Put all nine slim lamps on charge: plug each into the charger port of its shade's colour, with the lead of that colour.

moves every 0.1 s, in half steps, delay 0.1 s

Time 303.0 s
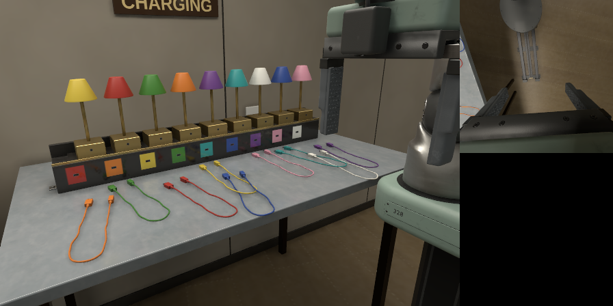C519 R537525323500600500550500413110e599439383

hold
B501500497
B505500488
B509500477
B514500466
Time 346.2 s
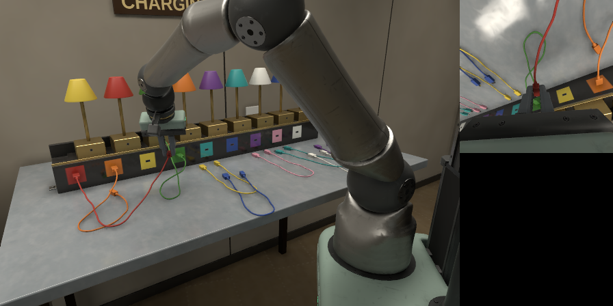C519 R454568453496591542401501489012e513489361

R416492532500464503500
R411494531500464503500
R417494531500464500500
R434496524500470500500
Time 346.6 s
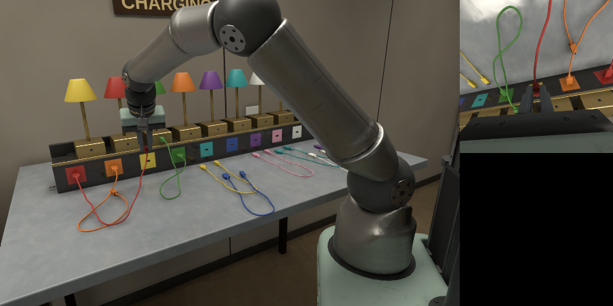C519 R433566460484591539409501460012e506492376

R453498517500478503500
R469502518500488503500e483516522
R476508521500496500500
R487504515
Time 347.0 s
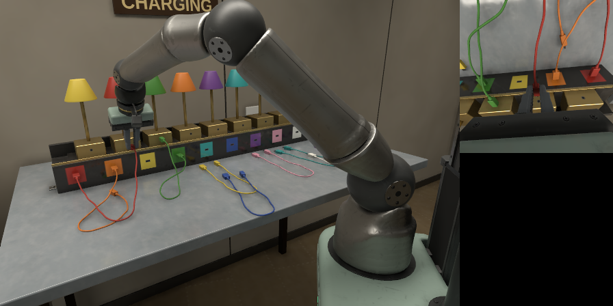C519 R425567465479591537413500450012e502496382

hold
hold
hold
R495500509
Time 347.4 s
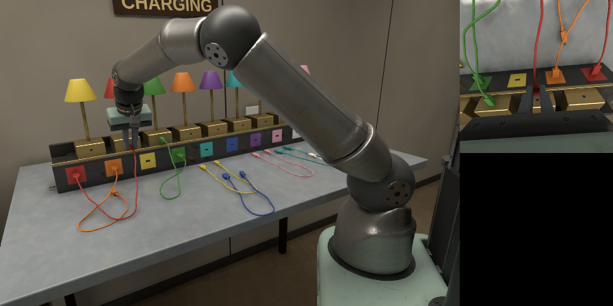C519 R425567465479591537413500450012e501496382

R490500518
R491502519
R492500515
R491500513
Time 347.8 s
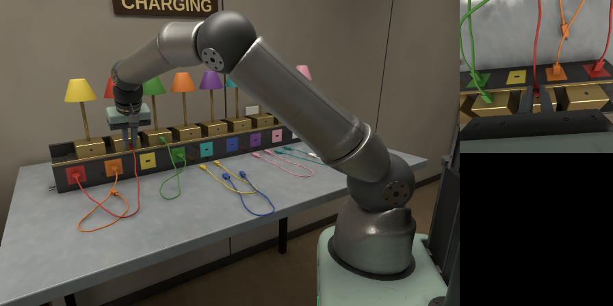C519 R423567469479591537413500450012e500498385

R491500516
R491500516
R490500518
R491500513
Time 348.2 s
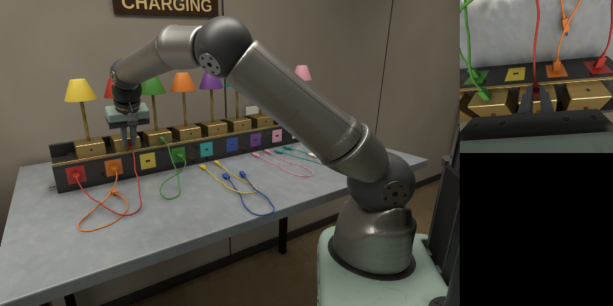C519 R422566471480591536413500450012e498500388

hold
hold
R496500507
R499500502503500503514
hold
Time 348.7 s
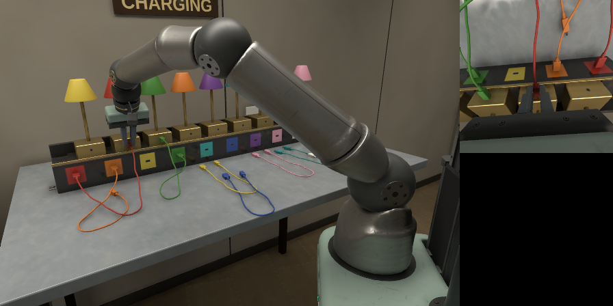C519 R422566471480591536413500450012e498500388

R500500500
hold
R501496498
R511480494
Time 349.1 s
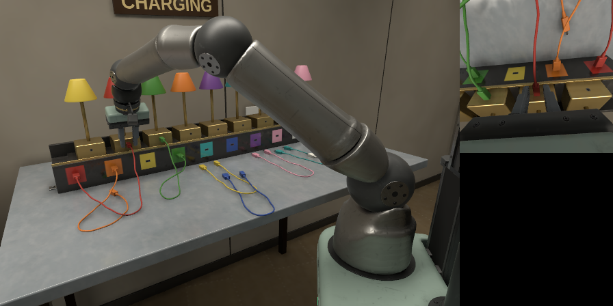C519 R422566471479591536413500450026e498499387

R527466487
R562476490500504500497
R589498498500508500500
R604508503500512500500
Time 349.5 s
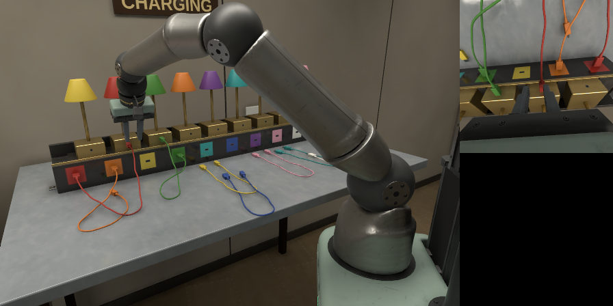C519 R429562469480591537413500451023e504493384

R605510502500512500500e551458475
R604514503500508500500e551462481
R604518503498508499500
R601526503498510499500
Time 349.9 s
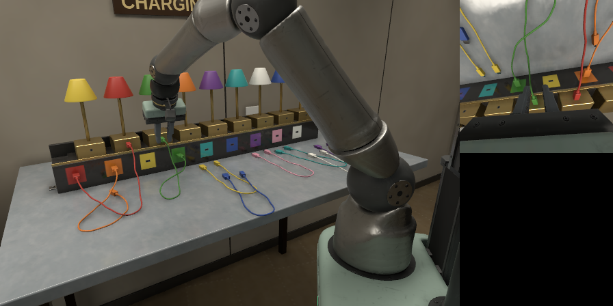C519 R455565470482590539409499458023e519481379

R598532504501510498500
R598536504501510498500
R598536504498510499500
R598538504498510499500
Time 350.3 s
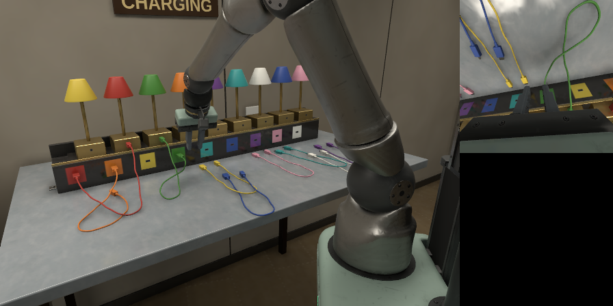C519 R477572470485591540406500465023e529476379

R598538504500508500500
R597536502500508500500
R592534504500510500500
R572528502501508498500
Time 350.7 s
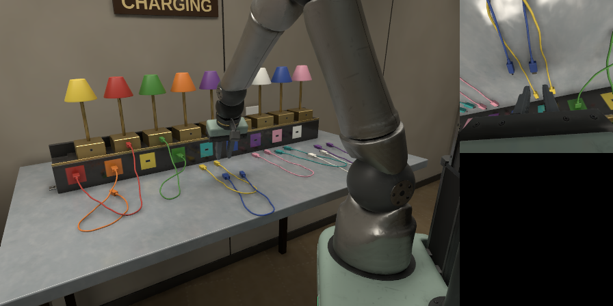C519 R496579471487591540404499471023e536473382

R550518501
R524510500498502499500
hold
R500500500
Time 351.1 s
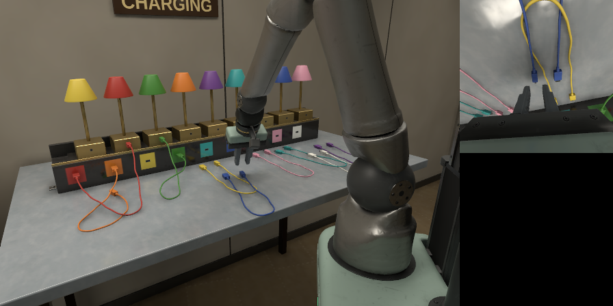C519 R508584471489591541403500475023e540471384

hold
R500504500
R502522501
R502538501500502500500
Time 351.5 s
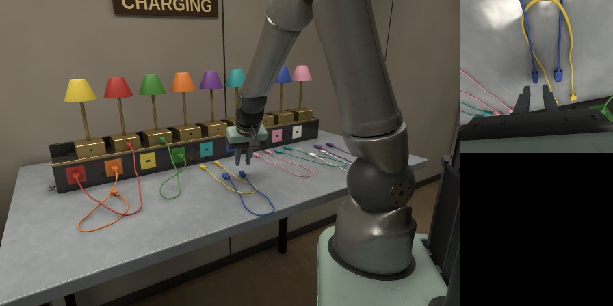C519 R508584471489591541403500475023e540471384

R502542501
R500534500
R500518500
R500506500
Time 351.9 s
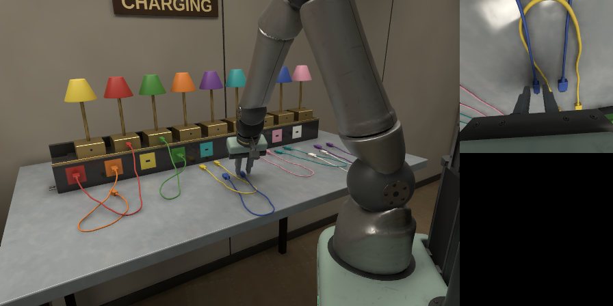C519 R508593472490591541403500476023e535473390

hold
hold
R500500500500500500477
hold
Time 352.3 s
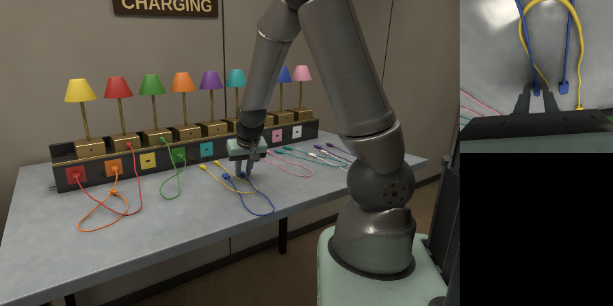C519 R508593472490591541403500476023e535473390

hold
hold
R500496500
R503476505
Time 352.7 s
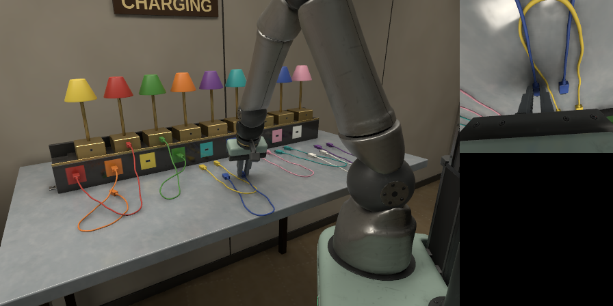C519 R508593472490591541403500476012e535473390

R512456516
R531456540500496500500
R550468565500492500500
R560474577500490500500
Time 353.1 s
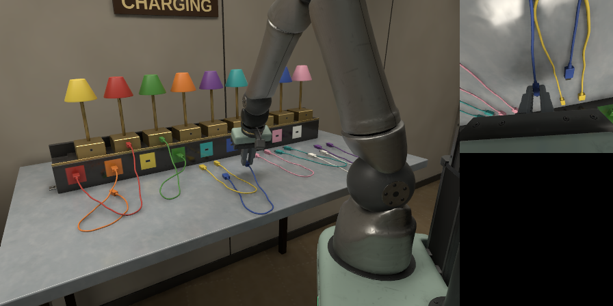C519 R513585478489591540404500473012e540471389

R562476578500490500500
R560476580502492501500e516502546
R562476581502492501500e507506546
R562476578500490500500
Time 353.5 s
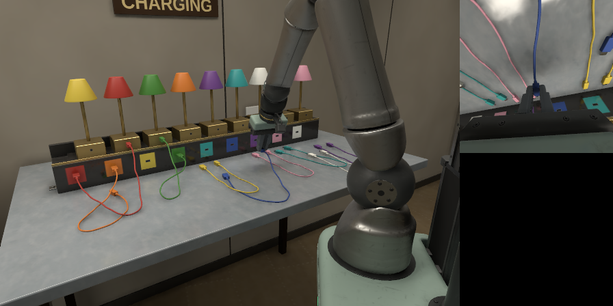C519 R528579498485591540406500466012e547471403

R563476579500490500500
R562476581501492498500
R560476580501492498500
R560476580500490500500
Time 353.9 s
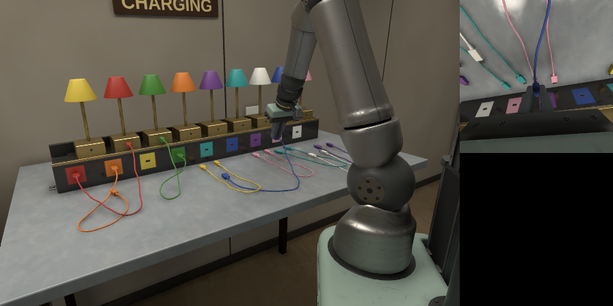C519 R542573516483591538409500459012e548474415

R563476579502490501500
R562476578502492501500
R560476577500492500500
R550480568501492498500
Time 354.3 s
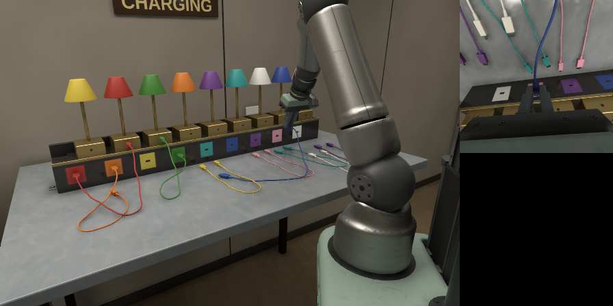C519 R554569531480591537411500454012e550479426

R538486554501494498500
R518494543500496500500
R505502534
R498502517
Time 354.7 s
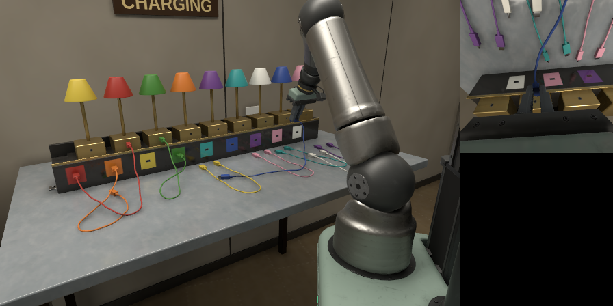C519 R561567543479591536414500450012e552486438

R498500506
hold
hold
R498500509
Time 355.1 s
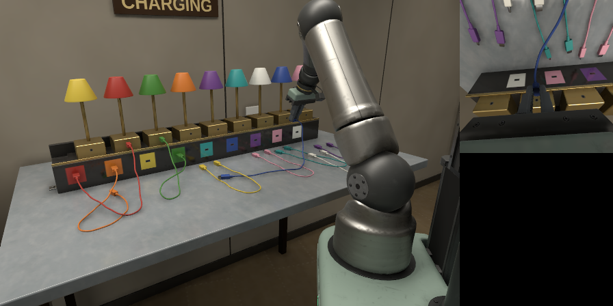C519 R561567544479591536413500450012e552486439

R494500519
R491500519
R492498515
R492500515
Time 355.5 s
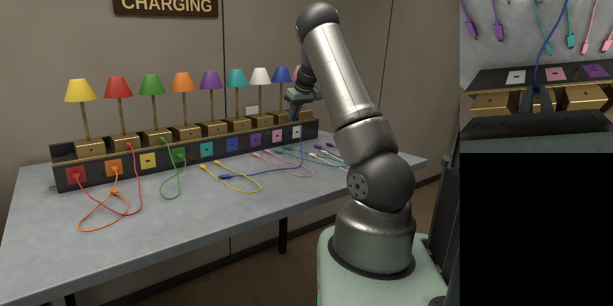C519 R559566548479591536413500450012e552489442

R492500515
R491500516
R490500518
R491500513
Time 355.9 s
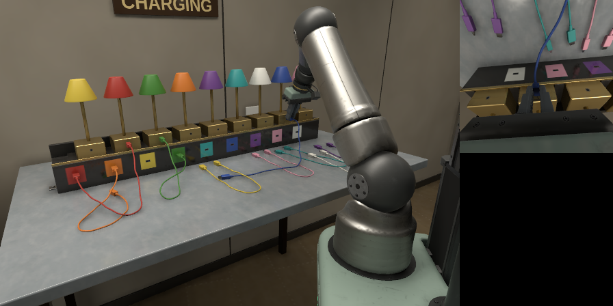C519 R558566550479591535414500450012e551491444

hold
R494500510504500501500
Re493504502
hold
hold
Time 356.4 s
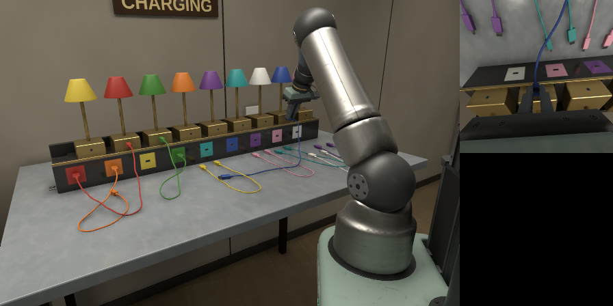C519 R558566550479591535413500450012e550491444

R496500505
R499500502504500501514
hold
hold
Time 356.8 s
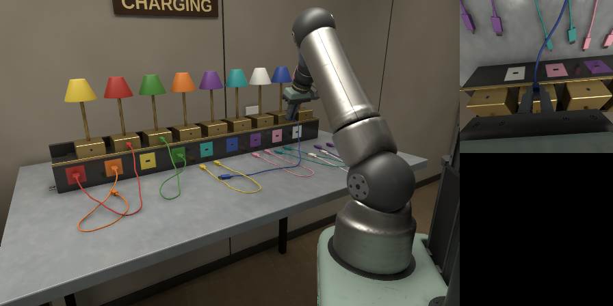C519 R558567550479591536413500450012e550491443

R499500502500500500500
hold
hold
R500496497
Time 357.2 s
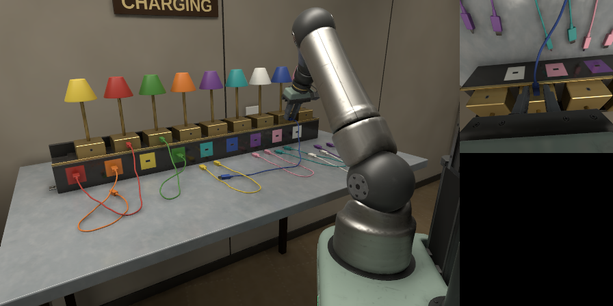C519 R558567550479591536413500450026e550491444

R501482487
R496468475500500500503
R468482461
R437508450
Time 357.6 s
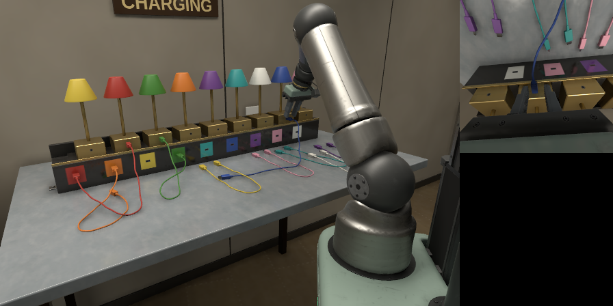C519 R557562546479591537413500450029e549486438

R421520444
R421520444
R423522446
R421522444
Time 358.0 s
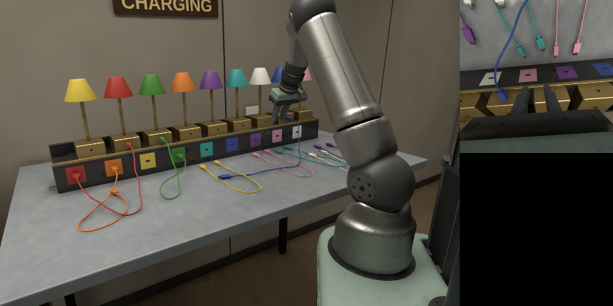C519 R539566534479591537413500450029e544481427

R421520444
R421520444
R423522446
R420522446
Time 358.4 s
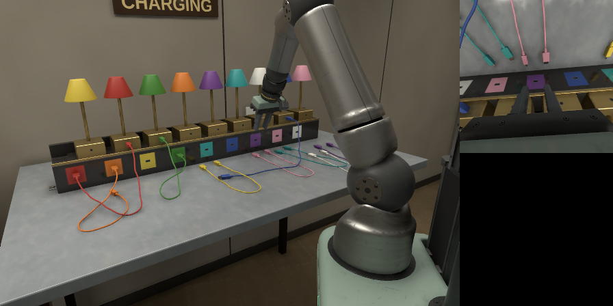C519 R522571522479591537413500450029e539478418

R421522444e469498462
R421522444
R420522446500502500500
R423522446
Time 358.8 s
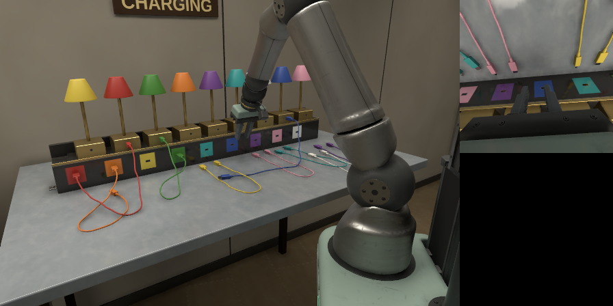C519 R504576510479591537413500450029e533478410

R421520444
R423520446
R423520446
R426520448
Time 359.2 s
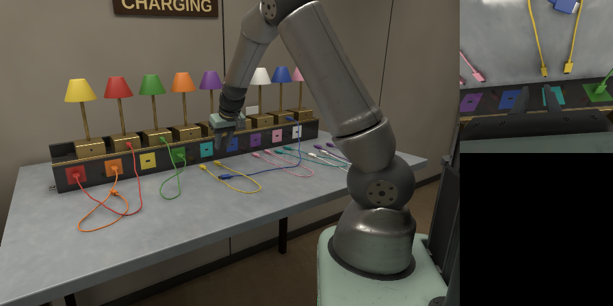C519 R487581497479591537413500451029e525480403

R442516460
R461510474
R482504487
R493502496
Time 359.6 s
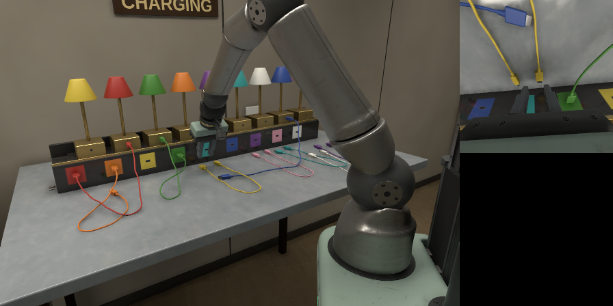C519 R476584490480591537413500451029e521482399

hold
R500500500
R500502500
R500520500500502500500
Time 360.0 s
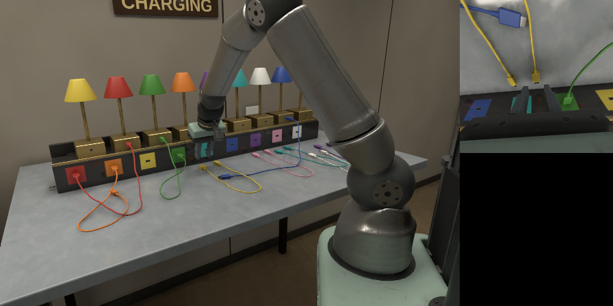C519 R475584489479591537413500451029e521482399

R499540502500504500500
R499542502
R500534500
R503518500
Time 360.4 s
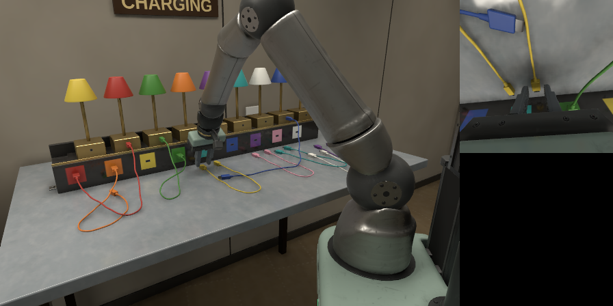C519 R475592489480591537412500452029e518485402

hold
R500500500
R498500499500500500471
hold
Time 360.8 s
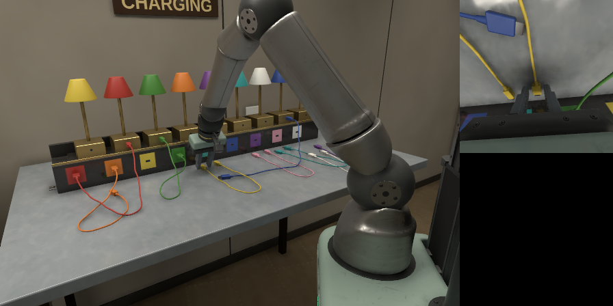C519 R475593489480591537412500452017e517485402

R500500500
hold
R500496500
R497476500
R491452495
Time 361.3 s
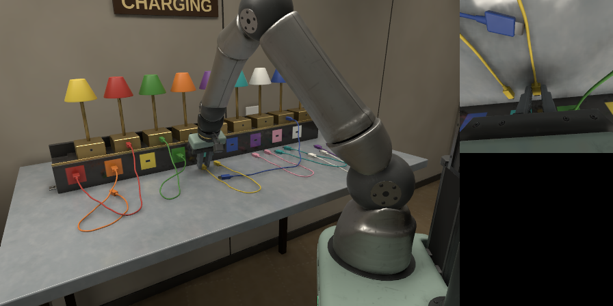C519 R475591489480591537412500452017e518484401

R473432485
R456420475e503490452
R447418469500498500500e498494451
R444422467e499496459
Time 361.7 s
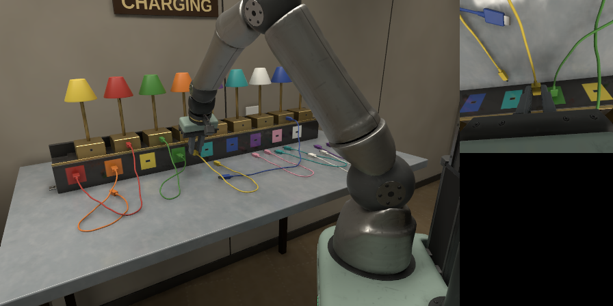C519 R466574484480591537412500452017e519482392

R438430464
R431442461500498500500
R421472457
R418506454
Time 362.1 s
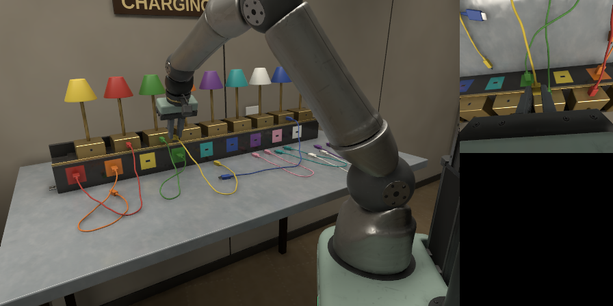C519 R454562477479591537413500451017e518482387

R429544459500498500500
R450570472
R468578482
R481570491
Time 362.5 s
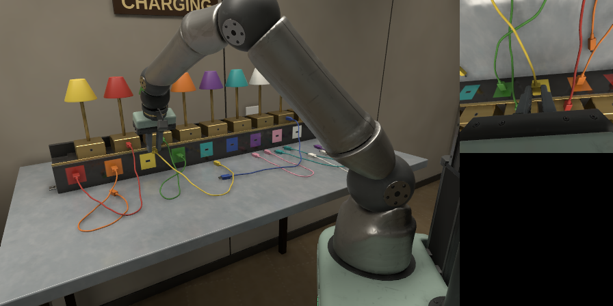C519 R439575469479591536413500450017e507490383

R486548507
R487530515
R491512511
hold
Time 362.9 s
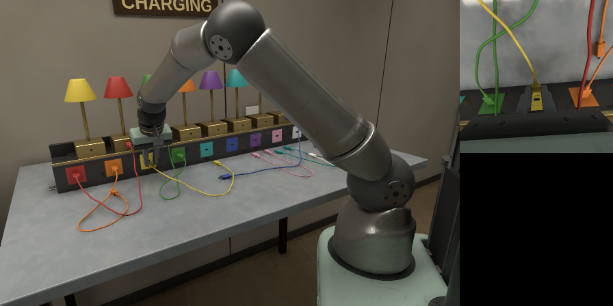C519 R437583471479591536413500450017e503494385

hold
hold
R498500511
R496498520
R493498520
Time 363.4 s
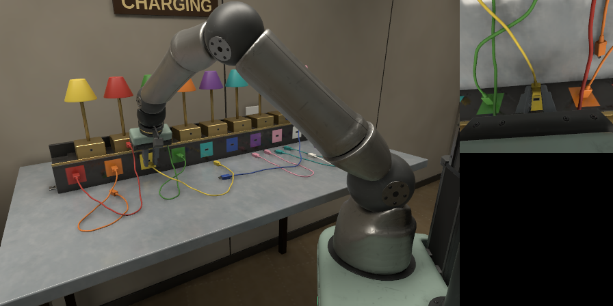C519 R436583472479591536413500450017e503495387

R492498515
R492500515
R491502516
R490502520
